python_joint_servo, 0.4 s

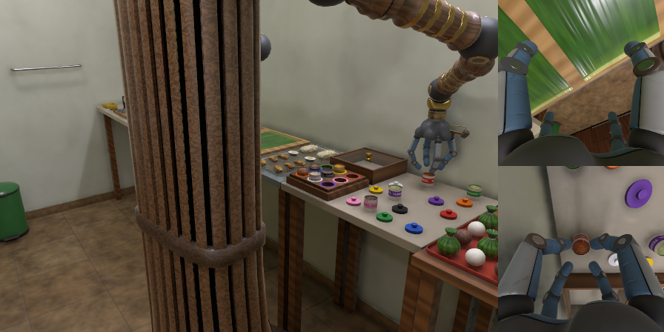R joints 34 73 -109 66 81 -66 -88, 783 -257 81, 0 0 -100, -57 82 0, 55, tips 0 -37 179, 37 0 179, 0 37 179, -38 0 179. L joints 9 67 87 67 -67 -84 13, 616 736 164, 0 0 -100, 0 -100 0, 195, tips 0 110 179, 110 0 179, 0 -110 179, -110 0 179. Torso joints 526. Base. Camera -667 -752 581, 67 67 -34, 70 -71 -2
right.servo_j([0.599, 1.279, -1.911, 1.156, 1.422, -1.147, -1.544])
right.gripper.move(0.055)
right.move_thumb(0.000, -0.037, 0.179)
right.move_index(0.037, 0.000, 0.179)
right.move_middle(0.000, 0.037, 0.179)
right.move_ring(-0.038, 0.000, 0.179)
left.servo_j([0.155, 1.162, 1.511, 1.178, -1.167, -1.467, 0.228])
left.gripper.move(0.195)
left.move_thumb(0.000, 0.110, 0.179)
left.move_index(0.110, 0.000, 0.179)
left.move_middle(0.000, -0.110, 0.179)
left.move_ring(-0.110, 0.000, 0.179)
torso.move(0.526)
base.move(0.000, 0.000, 0.000)

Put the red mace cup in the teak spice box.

right.servo_j([0.578, 1.233, -1.911, 1.095, 1.402, -1.120, -1.569])
right.gripper.move(0.047)
right.move_thumb(0.000, -0.032, 0.179)
right.move_index(0.033, 0.000, 0.179)
right.move_middle(0.000, 0.032, 0.179)
right.move_ring(-0.033, 0.000, 0.179)
left.servo_j([0.155, 1.162, 1.511, 1.179, -1.167, -1.467, 0.228])
